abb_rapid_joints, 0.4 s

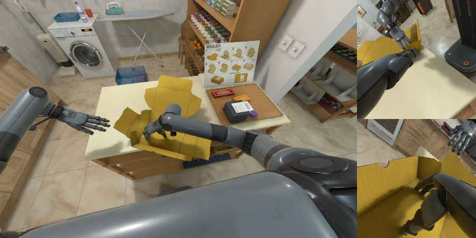R joints 30 31 -57 105 55 -58 -22, 455 47 862, 0 1 -100, 13 99 1, 84, tips 17 -4 123, 28 97 124, 6 97 125, -17 98 121. L joints 27 61 -21 80 102 -92 -89, 520 379 947, 1 0 -100, 16 99 0, 29, tips 58 -103 74, 33 -143 96, 6 -154 100, -22 -144 97. Torso joints 745. Base. Head -12 55. Camera 121 -15 1489, 56 -12 -82, -21 -98 0
T_ROB_R: MoveAbsJ [29.9,30.6,-56.5,104.6,54.5,-57.6,-22.1], vmax, fine, tool0;
T_ROB_R: g_MoveTo 84.4;
T_ROB_R: Set_thumb [17.0,-3.7,123.5];
T_ROB_R: Set_index [28.2,97.2,124.4];
T_ROB_R: Set_middle [5.6,97.3,125.1];
T_ROB_R: Set_ring [-17.1,97.5,120.8];
T_ROB_L: MoveAbsJ [26.8,60.7,-20.6,80.3,101.7,-92.2,-88.8], vmax, fine, tool0;
T_ROB_L: g_MoveTo 28.9;
T_ROB_L: Set_thumb [58.4,-102.8,74.0];
T_ROB_L: Set_index [33.4,-143.0,96.3];
T_ROB_L: Set_middle [5.6,-153.6,100.2];
T_ROB_L: Set_ring [-21.9,-144.1,97.2];
Set_torso [745.4];
Set_base [0.0,0.0,0.0];
Set_head [-12.0,54.9];

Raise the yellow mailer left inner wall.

T_ROB_R: MoveAbsJ [28.7,28.8,-58.8,106.5,50.2,-57.8,-18.7], vmax, fine, tool0;
T_ROB_R: g_MoveTo 84.2;
T_ROB_R: Set_thumb [17.5,-4.2,123.5];
T_ROB_R: Set_index [28.1,97.3,124.3];
T_ROB_R: Set_middle [5.6,97.9,125.4];
T_ROB_R: Set_ring [-17.3,97.4,120.8];
T_ROB_L: MoveAbsJ [26.8,60.7,-20.6,80.3,101.6,-92.1,-88.8], vmax, fine, tool0;
T_ROB_L: g_MoveTo 29.0;
T_ROB_L: Set_thumb [58.7,-102.6,73.9];
T_ROB_L: Set_index [33.6,-142.3,96.3];
T_ROB_L: Set_middle [5.6,-153.3,100.1];
T_ROB_L: Set_ring [-21.5,-144.3,96.6];
Set_head [-12.1,54.8];
